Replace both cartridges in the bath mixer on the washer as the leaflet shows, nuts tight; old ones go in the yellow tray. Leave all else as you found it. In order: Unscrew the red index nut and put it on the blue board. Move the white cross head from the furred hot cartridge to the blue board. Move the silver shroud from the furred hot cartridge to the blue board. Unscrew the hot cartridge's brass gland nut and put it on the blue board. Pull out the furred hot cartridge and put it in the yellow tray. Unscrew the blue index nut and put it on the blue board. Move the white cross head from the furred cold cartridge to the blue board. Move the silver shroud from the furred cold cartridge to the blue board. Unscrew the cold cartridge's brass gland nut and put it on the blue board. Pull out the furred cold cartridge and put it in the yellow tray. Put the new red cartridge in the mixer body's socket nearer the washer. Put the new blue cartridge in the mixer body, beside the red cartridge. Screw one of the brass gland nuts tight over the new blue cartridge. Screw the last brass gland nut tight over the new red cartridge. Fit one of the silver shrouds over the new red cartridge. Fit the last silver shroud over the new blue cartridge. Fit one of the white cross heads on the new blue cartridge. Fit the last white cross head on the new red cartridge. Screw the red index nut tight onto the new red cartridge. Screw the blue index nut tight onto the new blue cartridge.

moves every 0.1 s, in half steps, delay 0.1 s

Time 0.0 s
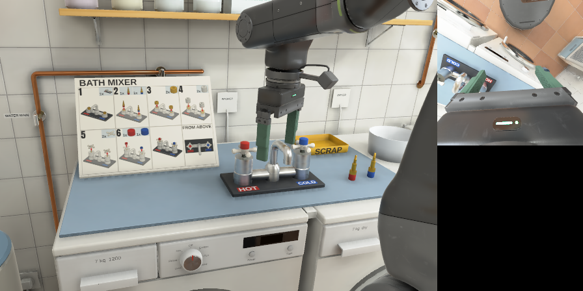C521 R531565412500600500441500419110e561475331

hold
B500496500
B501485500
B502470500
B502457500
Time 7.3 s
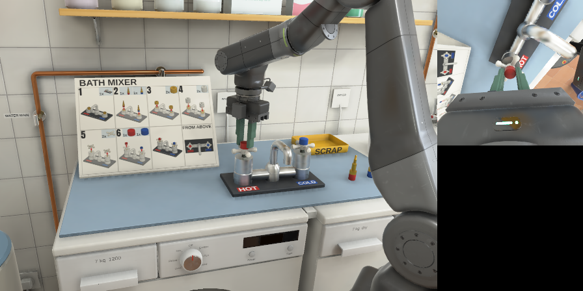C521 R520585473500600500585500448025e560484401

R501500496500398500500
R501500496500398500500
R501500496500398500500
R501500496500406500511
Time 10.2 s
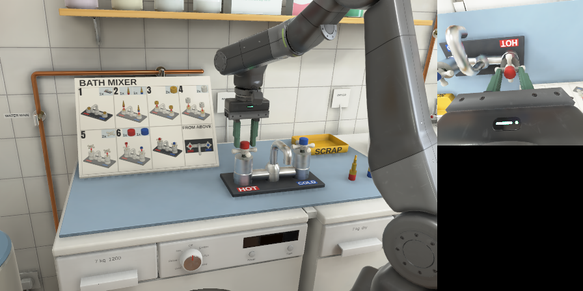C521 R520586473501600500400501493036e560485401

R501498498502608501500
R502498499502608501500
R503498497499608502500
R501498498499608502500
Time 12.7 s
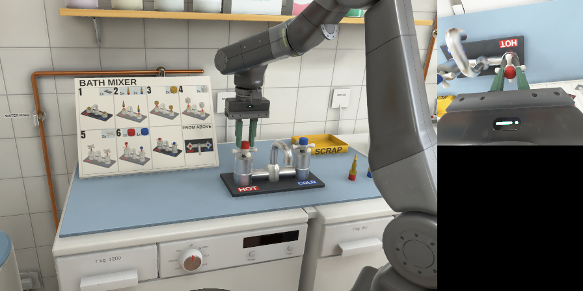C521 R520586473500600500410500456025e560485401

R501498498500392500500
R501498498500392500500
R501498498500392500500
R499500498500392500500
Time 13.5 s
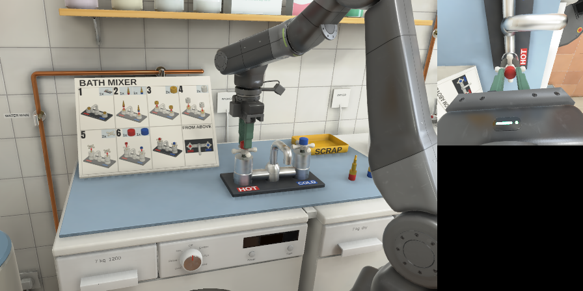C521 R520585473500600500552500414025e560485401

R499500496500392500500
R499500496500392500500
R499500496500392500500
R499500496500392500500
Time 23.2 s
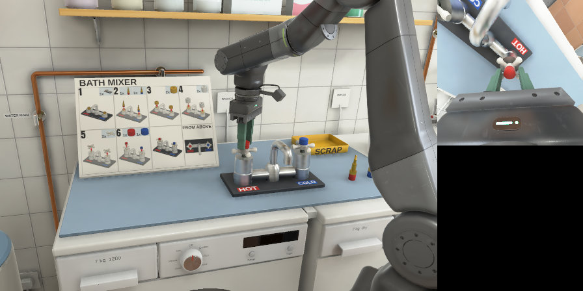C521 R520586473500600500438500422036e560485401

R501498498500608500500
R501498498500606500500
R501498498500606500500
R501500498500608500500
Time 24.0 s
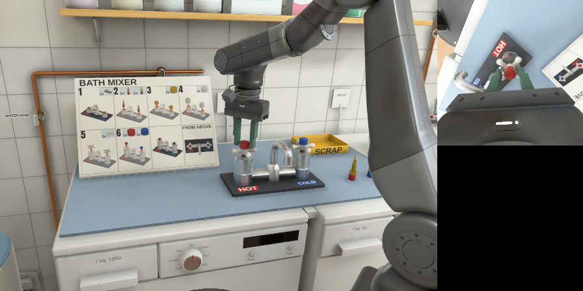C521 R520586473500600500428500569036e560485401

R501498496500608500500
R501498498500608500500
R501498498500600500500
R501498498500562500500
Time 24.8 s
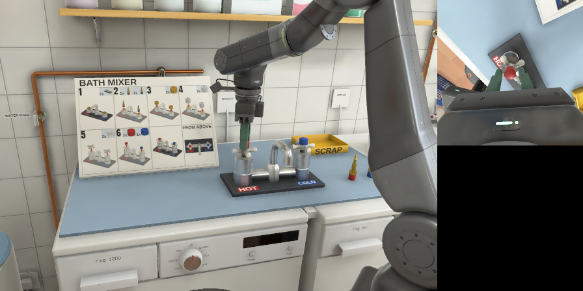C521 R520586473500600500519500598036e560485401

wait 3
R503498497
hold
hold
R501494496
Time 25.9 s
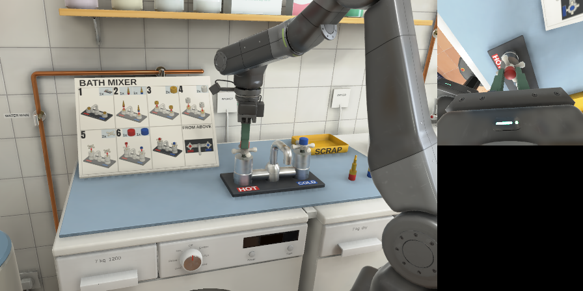C521 R520586473500600500485500599025e560484401

R503492497500392500500
R503492497500392500500
R502492499500390500500
R501492498500390500500
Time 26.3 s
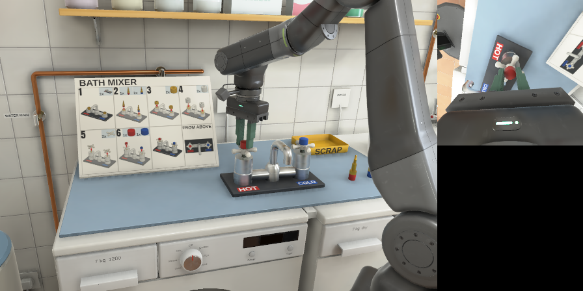C521 R520586473500600500417500556025e560484401

R501492498500392500500
R501492498500392500500
R501492498500392500500
R501492498500392500500
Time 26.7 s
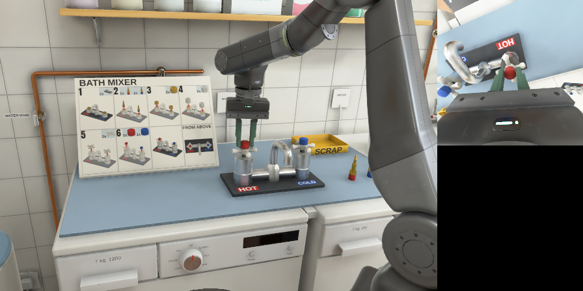C521 R520586473500600500403500476025e560484401

R501492498500392500500
R501492498500392500500
R501492498500392500500
R501492498500392500500
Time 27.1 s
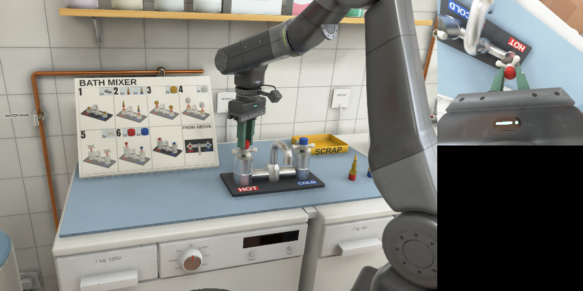C521 R520586473500600500452500412025e560484401

R499492498500392500500
R499492498500392500500
R499492498500392500500
R499492496500392500500
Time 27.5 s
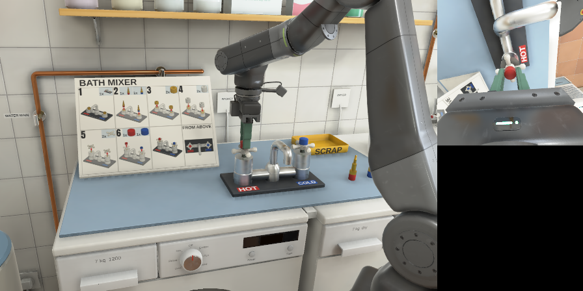C521 R520586473500600500533500406025e560484401

R499492496500392500500
R499492496500392500500
R499492496500392500500
R499492496500392500500
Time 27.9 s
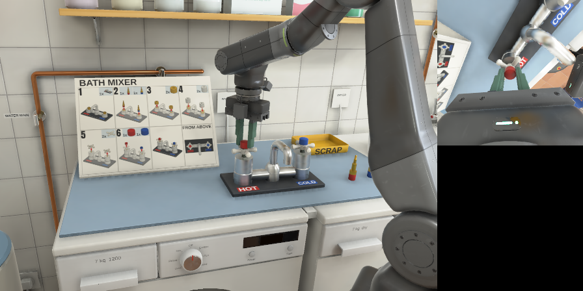C521 R520585473500600500592500461025e560484401

R501492496500392500500
R501498496500392500500
R501502496500400500500
R501500496500438500500
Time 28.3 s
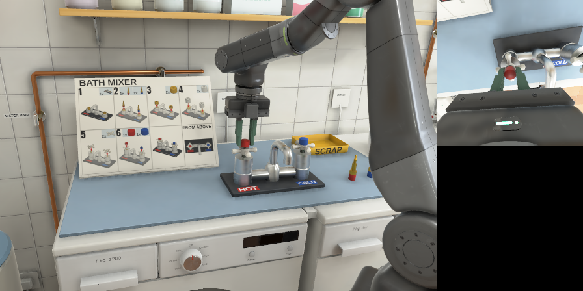C521 R520585473500600500592500539025e560484400

hold
hold
hold
R501484496
R499470498498502499500
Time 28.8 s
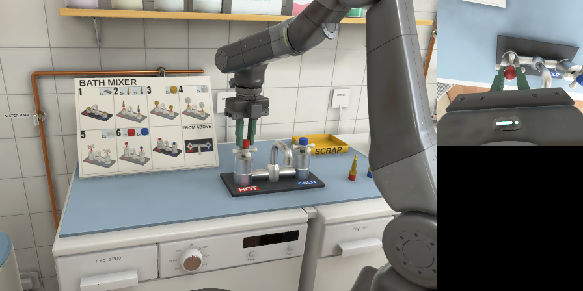C521 R520585473500600500588500547025e561484400

R484470497500518500500
R465484498500538500500
R440504499500552500500
R419522500500558500500
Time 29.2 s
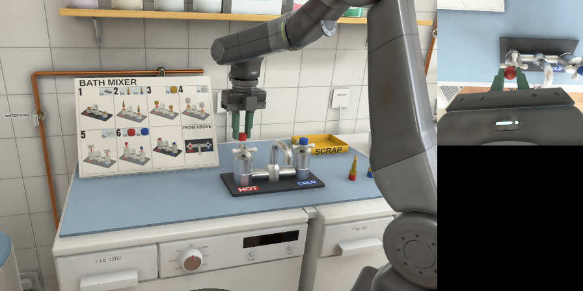C521 R514580473500600500596500529025e557485401

R413536500500564500500
R415540498500568500500
R417544499500570500500
R417546499501572502500
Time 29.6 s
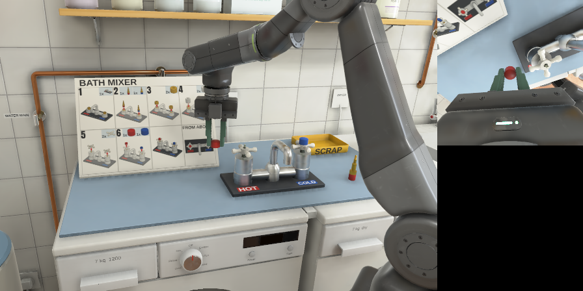C521 R495588473501600500598499479025e544493406

R420550498501572502500
R423550499500570500500
R425554499500566500500
R430556498501560502500
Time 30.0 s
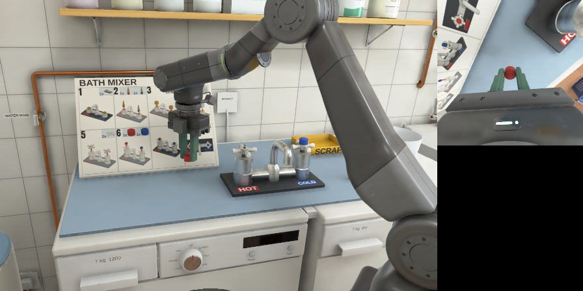C521 R477600474501600500573499432025e530503411

R444554499501554502500
R461550499500546500500
R479542500500526500500
R494532500
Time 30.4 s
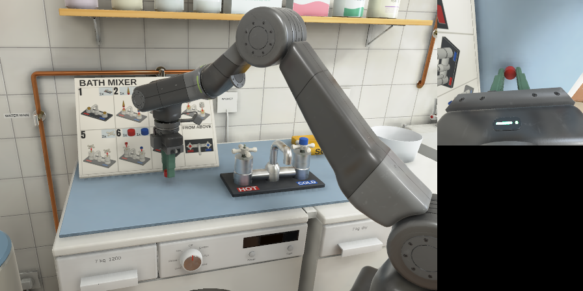C521 R465612473501600500542499409025e522512414

R502516499
hold
hold
hold
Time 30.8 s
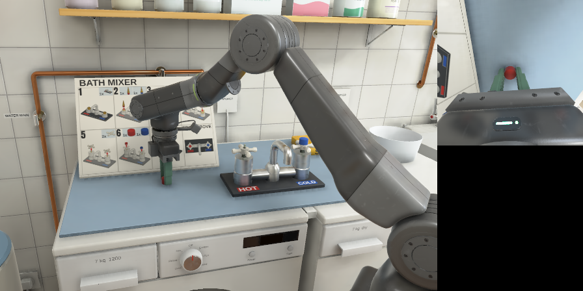C521 R465615473500600500542500409025e522513414

R502498499500502500519
hold
hold
hold
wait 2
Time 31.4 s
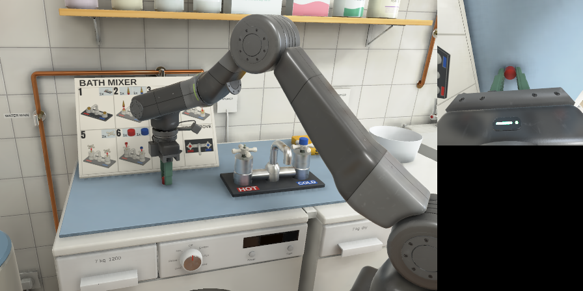C521 R465615473500600500541500409025e522513414

hold
hold
hold
hold
R501486498
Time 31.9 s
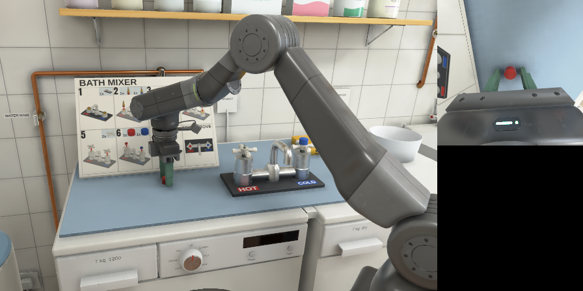C521 R465615473500600500541500409044e522513414

R501462498
R511440499500506500508
R532428499500516500500
R552428498500526500500
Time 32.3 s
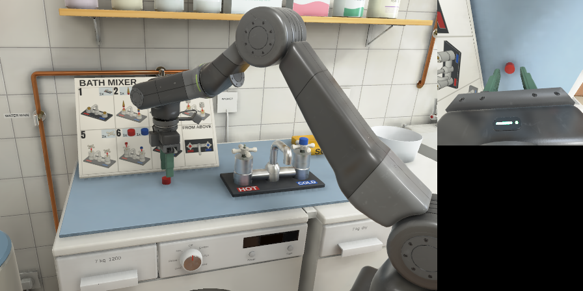C521 R468604473500600500536500407044e526507412

R569436499500532500500
R577442499500534500500
R584448499500538500500
R586454498500540500500
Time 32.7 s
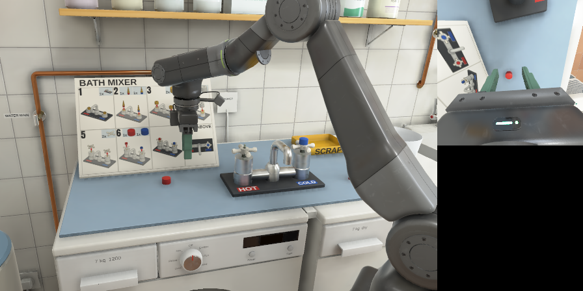C521 R485591473500600500510500400052e539496407

R588458496500540500500
R590460497498540499500
R592464497499540498500
R588472498501538498500
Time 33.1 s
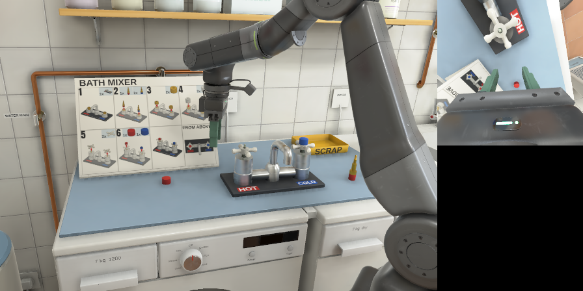C521 R505582473500600500478500402052e553487402

R580480498500536500500
R563492497500534500500
R544506498501530498500
R525508499501520498500
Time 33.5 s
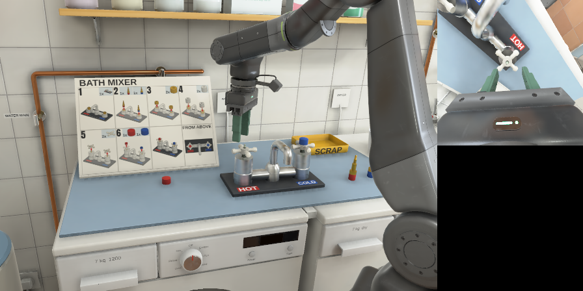C521 R519580473500600500454500411052e561484399

R511504499
R502500499500502500500
hold
hold
R501520498
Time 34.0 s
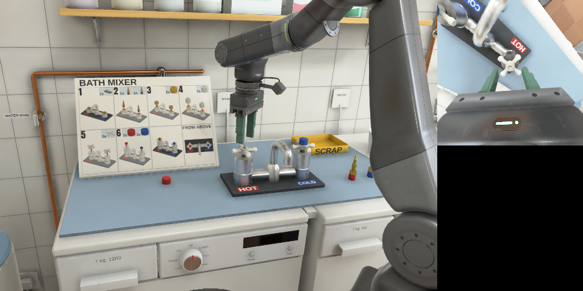C521 R520581473500600500450500413052e561484400

R501540498
R501542498
R501530498
R501516496
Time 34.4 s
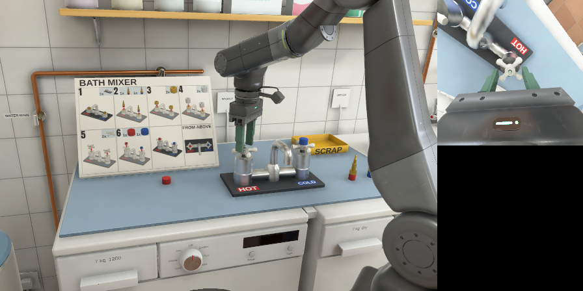C521 R520589473500600500450500413052e559485402

hold
hold
R502498499500500500460
R502498499500500500460
R501498498500500500460
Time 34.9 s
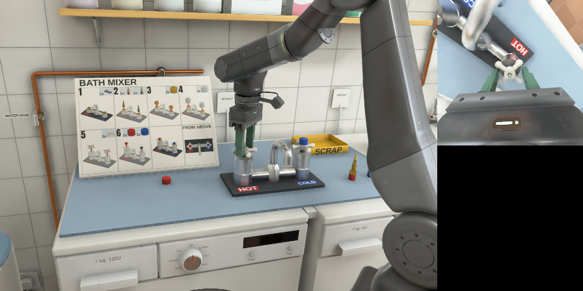C521 R520590473500600500450500413052e559485402

hold
R501500498500500500460
R501500498500500500466
hold
hold
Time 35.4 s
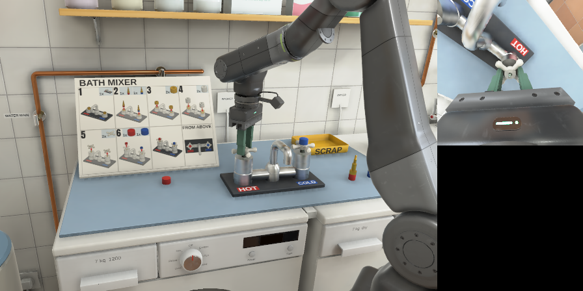C521 R520590473500600500450500413032e558486403

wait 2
R501484498
R501466498
R502456499
R499456496500502500500
R484462491500520500500
